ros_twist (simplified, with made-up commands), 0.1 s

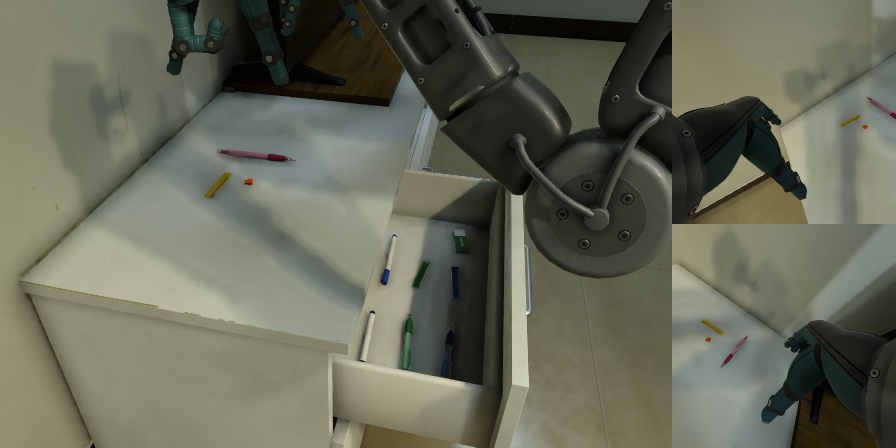R 461 -174 648, 0 0 -100, 100 0 0, 96, tips 15 -12 123, 21 106 124, 4 106 125, -13 107 122. L 473 183 710, 0 0 -100, -100 0 0, 72, tips 15 12 123, 15 -106 124, 6 -43 76, -10 -40 67. Camera 229 710 918, 19 -79 -58, -97 -23 0

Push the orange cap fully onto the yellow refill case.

right_twist: {linear: {x: 0.000, y: 0.000, z: 0.000}, angular: {x: 0.00, y: 0.00, z: 0.00}}
right_gripper: {position: 0.096}
right_thumb: {thumb_x: 0.000, thumb_y: 0.000, thumb_z: 0.000}
right_index: {index_x: -0.020, index_y: 0.000, index_z: 0.000}
right_middle: {middle_x: 0.000, middle_y: -0.170, middle_z: -0.010}
right_ring: {ring_x: 0.000, ring_y: -0.110, ring_z: 0.010}
left_twist: {linear: {x: 0.000, y: 0.000, z: 0.000}, angular: {x: 0.00, y: 0.00, z: 0.00}}
left_gripper: {position: 0.072}
left_thumb: {thumb_x: 0.000, thumb_y: 0.000, thumb_z: 0.000}
left_index: {index_x: 0.000, index_y: 0.000, index_z: 0.000}
left_middle: {middle_x: 0.000, middle_y: 0.000, middle_z: 0.000}
left_ring: {ring_x: 0.000, ring_y: 0.000, ring_z: 0.000}
